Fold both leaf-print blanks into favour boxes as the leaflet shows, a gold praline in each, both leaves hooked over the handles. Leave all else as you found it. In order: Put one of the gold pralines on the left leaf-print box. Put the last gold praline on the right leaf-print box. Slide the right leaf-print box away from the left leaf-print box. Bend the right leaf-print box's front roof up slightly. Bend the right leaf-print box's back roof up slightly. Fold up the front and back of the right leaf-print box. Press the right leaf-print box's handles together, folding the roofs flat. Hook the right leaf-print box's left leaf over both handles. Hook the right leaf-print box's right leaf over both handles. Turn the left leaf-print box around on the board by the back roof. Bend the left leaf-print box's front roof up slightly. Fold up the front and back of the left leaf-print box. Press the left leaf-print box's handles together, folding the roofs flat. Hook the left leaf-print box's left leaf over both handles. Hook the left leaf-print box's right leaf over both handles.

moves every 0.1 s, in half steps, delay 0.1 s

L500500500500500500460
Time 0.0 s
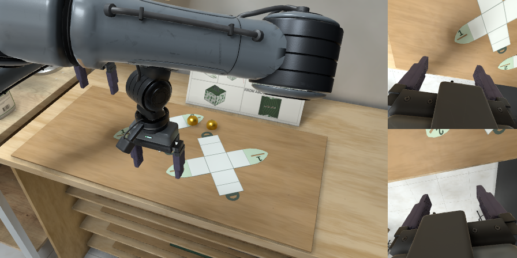C539 R477642385500600500593500464094e529548341 L427633459500600500593500464094e359608408

R503504524500498500500 L481514515500496500500
R511508562500494500500 L449536539500488500500
R516510586500492500500 L428548553500484500500
R517512591500492500500 L424552557500482500500
R519512589500492500500 L427552555500482500500
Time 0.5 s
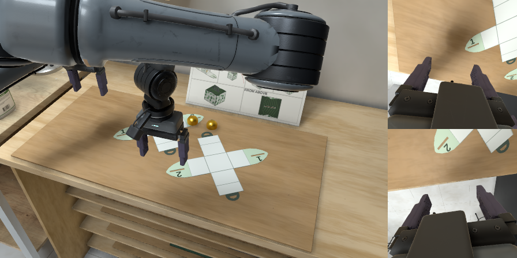C539 R480644402500600500595500469094e528551352 L414642469500600500597500475067e352611407

R517512589500490500500 L425552555502482501500
R517512589500490500500e483504562 L444538541502488501500
R517512589500492500500e482502561 L476516518
R519510589502492499500e478504560
R518510587502492499500
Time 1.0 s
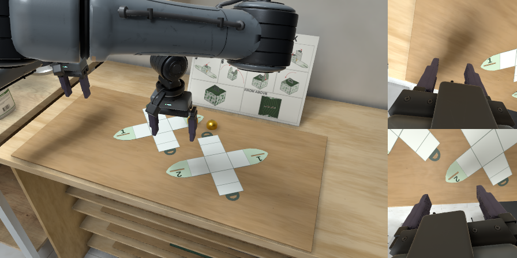C539 R484647424500600499597500477094e524553366 L403650477500600500599500483054e348612407

R517512589500492500500
R517512589500492500500
R512508564500494500500
R506504529
R501500504502498499500
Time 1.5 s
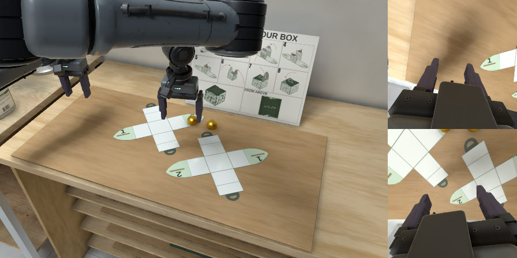C539 R488650445500600499599500483094e515555383 L403650477500600500599500483054e348612407

hold
R501500498
hold
B502497499
B506489495
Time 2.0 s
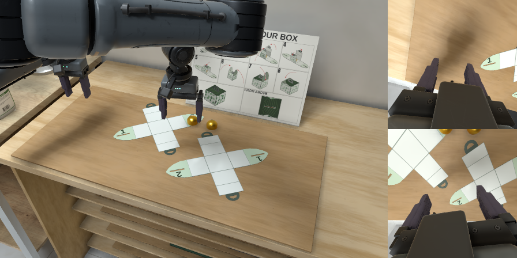C539 R488650444500600500599500484094e516555382 L403650477500600500599500483054e348612407

B513478489
B519468484
B524459480
B527453477
B530448474
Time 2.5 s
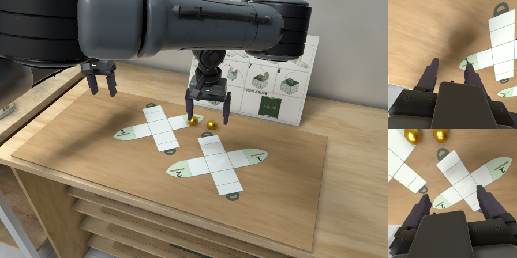C539 R515650441500600500597500477094e539555377 L432650479500600500597500477054e373612413

B531445473
B531446474
B530448475
B527453476
B524459479
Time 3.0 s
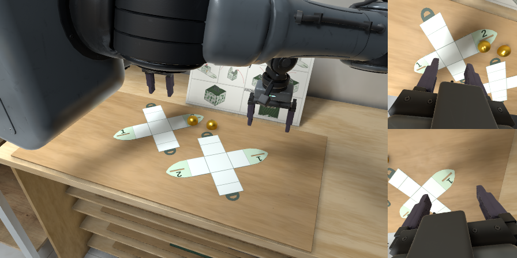C539 R557650432500600500595500468094e574555366 L479650478500600500595500467054e412612418

B519467484
B514477489
B507487494
hold
hold
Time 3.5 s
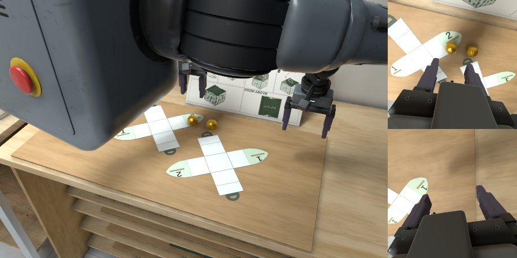C539 R573650427500600500593500464094e587555360 L496650476500600500593500464054e428612419

hold
hold
hold
hold
hold
L500538500
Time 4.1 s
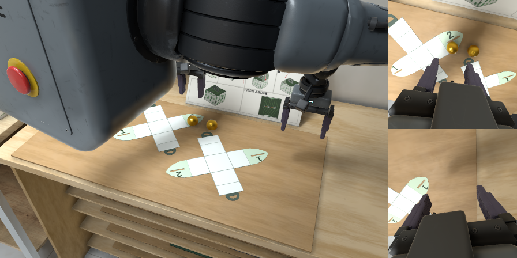C539 R572650427500600500593500464094e587555360 L495650476500600500593500464054e427612419

L502574501
L501586498
L502574501
L502548501
L502522501
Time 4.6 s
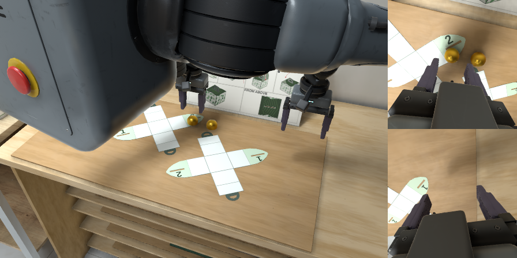C539 R573650427500600500593500464094e587555360 L496667476500600500593500464054e428612417

hold
L500500500500498500500
hold
hold
L498516501500500500497
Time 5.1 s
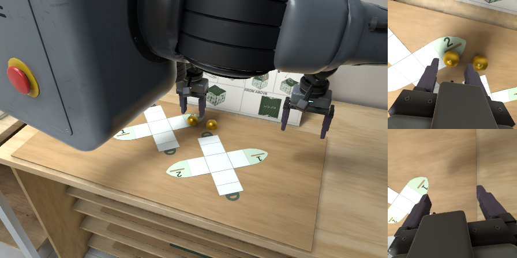C539 R573650427500600500593500464094e587555360 L496669476500600500594500465054e428612417

L498534501500500500496
L498542499
L500538500
L499522502
L499506502500502500497
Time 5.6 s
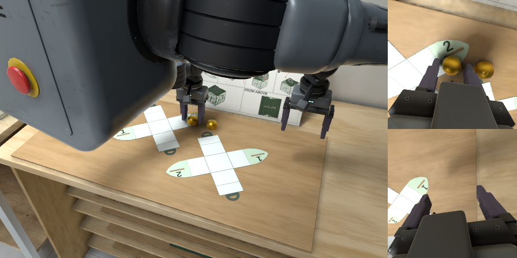C539 R573650427500600500593500464094e587555360 L495678476500600500594500465050e429612416

hold
L500500500500500500497
hold
L499500498500500500497
hold
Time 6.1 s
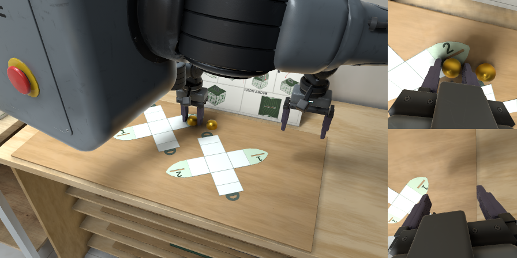C539 R573650427500600500593500464094e587555360 L495678477500600500593500464044e429612417

L500500500500500500497
hold
L500498500500500500497
L500500500
hold
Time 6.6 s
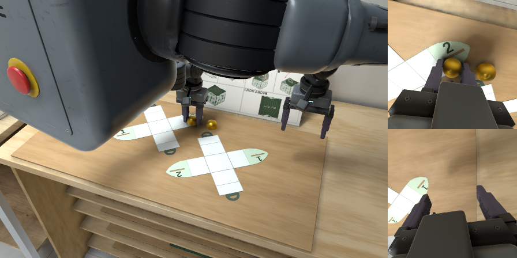C539 R573650427500600500593500464094e587555360 L495678476500600500593500464037e429612416

hold
hold
L494460500
L480426498
L448440493
L419476486
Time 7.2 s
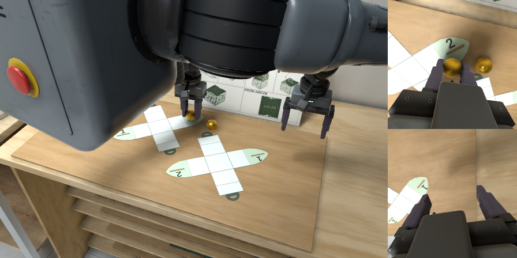C539 R573650427500600500593500464094e587555360 L492668476500600500593500464036e423614414

L403496481
L405504484
L426524488500500500500
L452542492
L474534496
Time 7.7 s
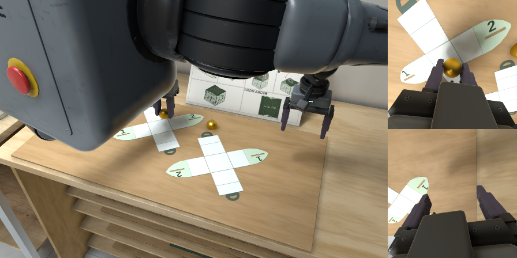C539 R572650427500600500593500464094e587555360 L470670472500600500593500464036e410617403

L490516499
L498506501
hold
L500500500
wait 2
L500508500
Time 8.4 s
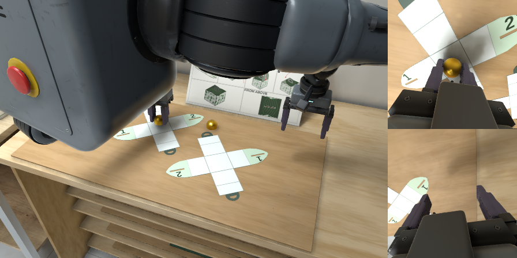C539 R573650427500600500593500464094e587555360 L467674472500600500593500464036e409617402

L498516499
L498518499
L500516500500500500516
L502510501
hold
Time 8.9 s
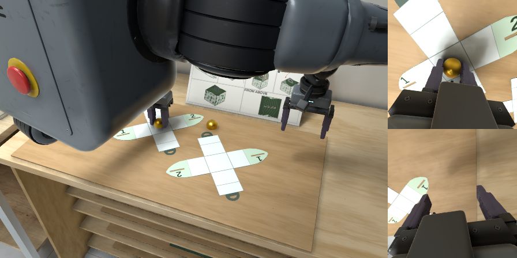C539 R573650427500600500593500464094e587555360 L467678472500600500593500464036e410617402

hold
hold
hold
L500470500
L504442499
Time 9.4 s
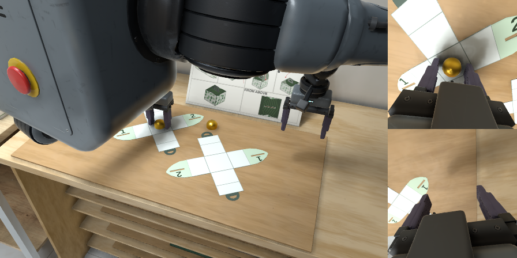C539 R573650427500600500593500464094e587555360 L467675472500600500593500464052e410617402

L527440500500500500503
L555450498
L578470496
L587490495
L590500494
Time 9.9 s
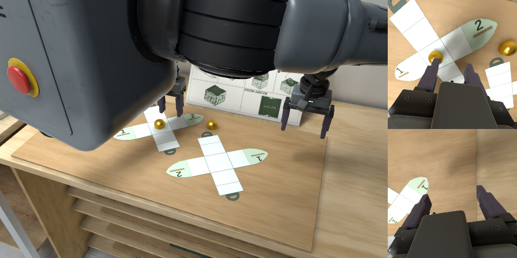C539 R573650427500600500593500464094e587555360 L480665471500600500593500464055e414616407

L589500496
L589500496
L589502496
L579514495
L564526496
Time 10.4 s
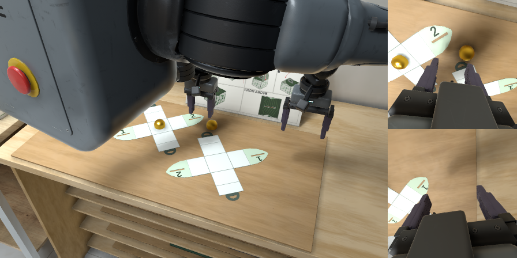C539 R573650427500600500593500464094e587555360 L507666470500600500593500464055e433610417

L539522497
L519510499
hold
hold
L501500498
hold
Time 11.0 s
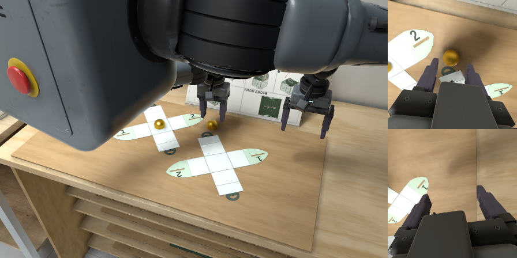C539 R573650427500600500593500464094e587555360 L512669470500600500593500464055e438608418

L500502500500500500497
L498516501500500500496
L497532503
L497540503
L498538501
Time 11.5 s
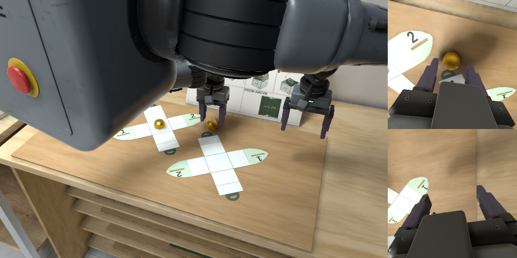C539 R573650427500600500593500464094e587555360 L512674470500600500593500464053e439608418

L498522501500500500497
hold
L500500500500500500497
hold
L500502500500500500497
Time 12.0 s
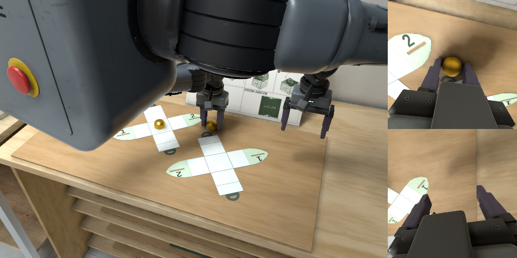C539 R573650427500600500593500464094e587555360 L512678470500600500593500464045e439608419

hold
L500498500500500500497
hold
L500500500500500500497
hold
